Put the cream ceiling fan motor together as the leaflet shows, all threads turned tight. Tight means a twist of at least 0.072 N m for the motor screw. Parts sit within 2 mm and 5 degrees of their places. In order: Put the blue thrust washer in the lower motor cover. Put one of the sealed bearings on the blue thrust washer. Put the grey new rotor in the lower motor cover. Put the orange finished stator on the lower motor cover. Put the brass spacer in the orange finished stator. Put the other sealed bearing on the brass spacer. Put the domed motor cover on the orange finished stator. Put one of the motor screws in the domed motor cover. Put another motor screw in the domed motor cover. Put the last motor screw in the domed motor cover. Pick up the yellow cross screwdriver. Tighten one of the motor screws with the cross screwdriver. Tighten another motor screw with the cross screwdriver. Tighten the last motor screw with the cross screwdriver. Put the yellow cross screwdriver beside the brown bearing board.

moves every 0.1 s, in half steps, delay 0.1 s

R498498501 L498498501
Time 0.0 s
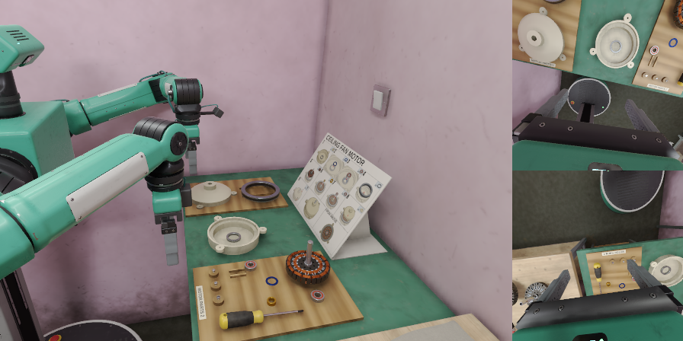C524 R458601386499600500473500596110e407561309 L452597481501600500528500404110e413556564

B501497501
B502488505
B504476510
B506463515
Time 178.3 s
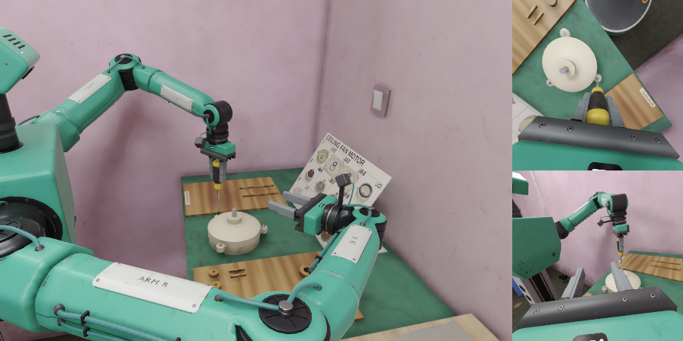C524 R512597425421504561561501579050e505581314 L470616495500600500435500576028e391540538

L499506502498616499500
L499506502498616499500
L499506502499616497500e506526507
L499506502499616497500
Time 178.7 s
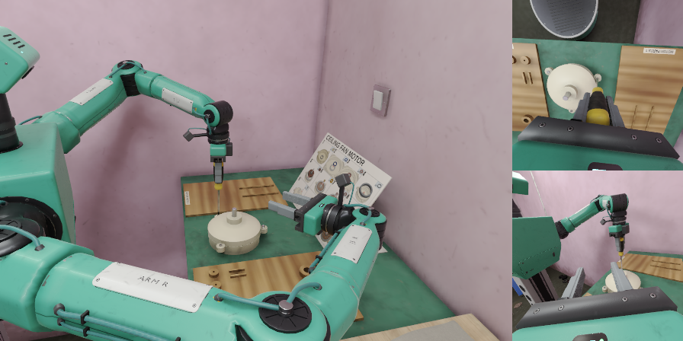C524 R512597425421504561561501579050e505581314 L470616495500600500511500599028e391545540

L500506500499616497500
L500506500499616497500e506526507
L500506500499616497500
L501506498499616497500
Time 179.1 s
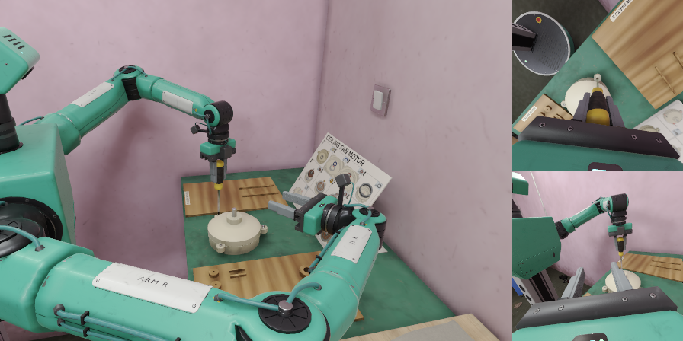C524 R512597425421504561561501579050e505582314 L470616495500600500580500560028e391549541

L501506498499616497500e506522505
L501506498496616498500
L500506500496616498500
L498506499497616496500e502522505
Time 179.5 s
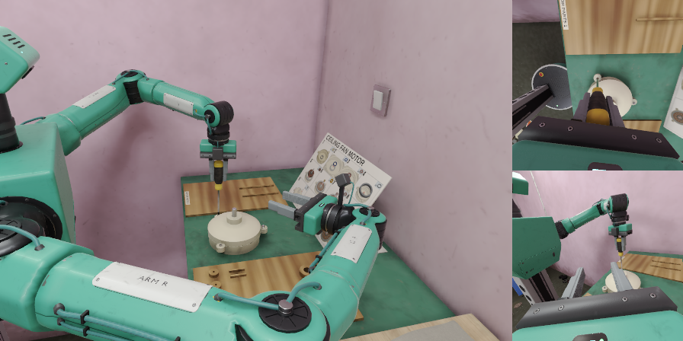C524 R512597425421504561561501579050e505581314 L471616494499600500598501483028e392553542

L498506499497616496500
L499506497497616496500
L499506497496616498500e503518504
L498506499496616498500
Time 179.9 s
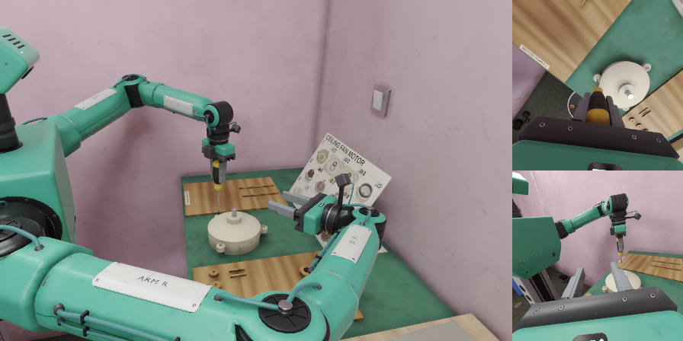C524 R512597425421504561561501579050e505581314 L470616494499600501555501416028e392556543

L496504498496608498500
L496498498496572498500
L499492497496522498500
L499490497498462499500
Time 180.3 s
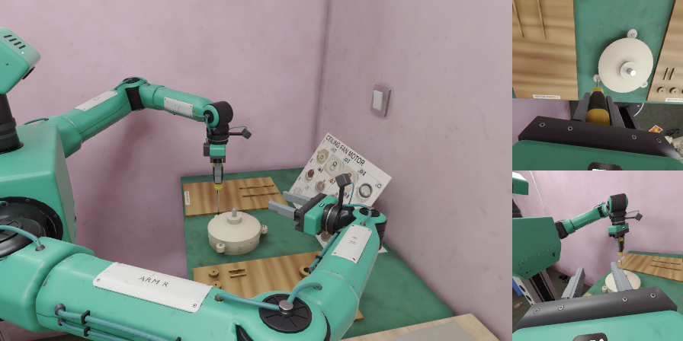C524 R513597425421504561561501579050e505581314 L470616495499600500508500400028e392558544

L499492497501414498500e499486497
L498496499501390498500e500482496
L500498500500388500500
L499498502500386500500
